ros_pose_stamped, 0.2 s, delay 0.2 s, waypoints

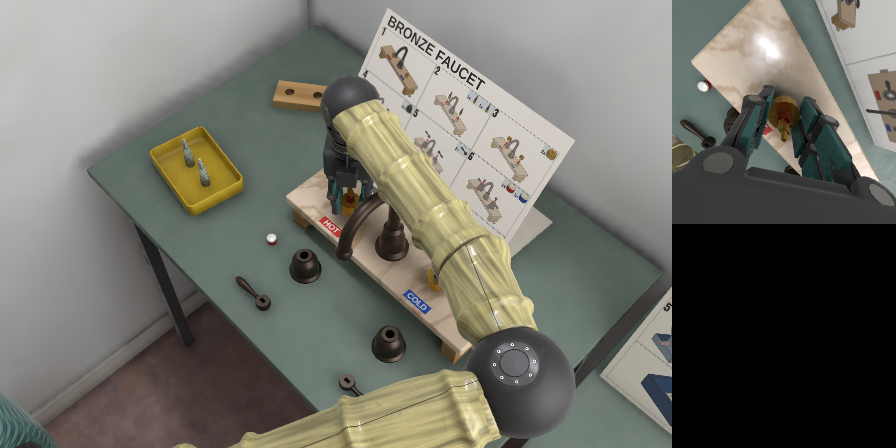R 707 -355 114, 0 0 -100, 14 -99 0, 32. Camera -13 -563 1129, 54 18 -82, 29 -96 -1
pose: {position: {x: 0.7071, y: -0.3547, z: 0.1143}, orientation: {x: 0.997, y: 0.072, z: 0.001, w: 0.002}}
gripper: {position: 0.0324}

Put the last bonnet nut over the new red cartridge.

pose: {position: {x: 0.7074, y: -0.3546, z: 0.1133}, orientation: {x: 0.977, y: -0.213, z: 0.000, w: 0.002}}
gripper: {position: 0.0230}
